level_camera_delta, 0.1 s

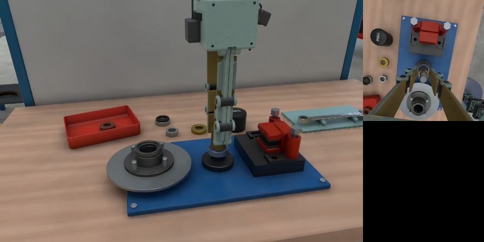R 66 274 525, 0 100 0, 16 0 -99, 40. Camera 372, -1 44 90, 100 3 0

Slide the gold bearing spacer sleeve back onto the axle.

R500500500500500500505
